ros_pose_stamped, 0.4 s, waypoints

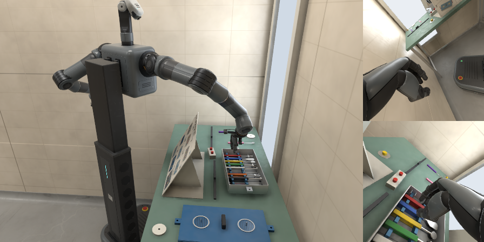R 358 -494 91, -1 0 -100, 73 68 -1, 20, tips 17 29 124, 25 65 125, 6 65 125, -13 41 65. L 113 378 65, 0 0 -100, -71 71 0, 19, tips 17 -29 123, 25 -65 124, 6 -64 124, -13 -40 67. Base. Camera -716 -1175 810, 64 65 -40, 71 -70 -1
right_pose: {position: {x: 0.3578, y: -0.4935, z: 0.0908}, orientation: {x: -0.399, y: -0.917, z: 0.002, w: 0.006}}
right_gripper: {position: 0.0197}
right_thumb: {thumb_x: 0.0168, thumb_y: 0.0286, thumb_z: 0.1240}
right_index: {index_x: 0.0251, index_y: 0.0650, index_z: 0.1248}
right_middle: {middle_x: 0.0056, middle_y: 0.0647, middle_z: 0.1245}
right_ring: {ring_x: -0.0132, ring_y: 0.0407, ring_z: 0.0649}
left_pose: {position: {x: 0.1129, y: 0.3776, z: 0.0647}, orientation: {x: -0.382, y: 0.924, z: 0.001, w: 0.003}}
left_gripper: {position: 0.0190}
left_thumb: {thumb_x: 0.0165, thumb_y: -0.0292, thumb_z: 0.1229}
left_index: {index_x: 0.0252, index_y: -0.0649, index_z: 0.1242}
left_middle: {middle_x: 0.0056, middle_y: -0.0644, middle_z: 0.1243}
left_ring: {ring_x: -0.0131, ring_y: -0.0402, ring_z: 0.0665}
base: {forward: 0.0000, left: 0.0000, turn_left: 0.000}

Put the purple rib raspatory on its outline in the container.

right_pose: {position: {x: 0.3575, y: -0.4939, z: 0.0918}, orientation: {x: -0.399, y: -0.917, z: 0.001, w: 0.006}}
right_gripper: {position: 0.0208}
right_thumb: {thumb_x: 0.0169, thumb_y: 0.0283, thumb_z: 0.1240}
right_index: {index_x: 0.0248, index_y: 0.0651, index_z: 0.1248}
right_middle: {middle_x: 0.0056, middle_y: 0.0653, middle_z: 0.1250}
right_ring: {ring_x: -0.0134, ring_y: 0.0408, ring_z: 0.0655}
left_pose: {position: {x: 0.1130, y: 0.3774, z: 0.0648}, orientation: {x: -0.381, y: 0.925, z: 0.000, w: 0.003}}
left_gripper: {position: 0.0191}
left_thumb: {thumb_x: 0.0172, thumb_y: -0.0291, thumb_z: 0.1229}
left_index: {index_x: 0.0251, index_y: -0.0649, index_z: 0.1242}
left_middle: {middle_x: 0.0056, middle_y: -0.0645, middle_z: 0.1243}
left_ring: {ring_x: -0.0131, ring_y: -0.0399, ring_z: 0.0665}
base: {forward: 0.0001, left: 0.0000, turn_left: 0.000}
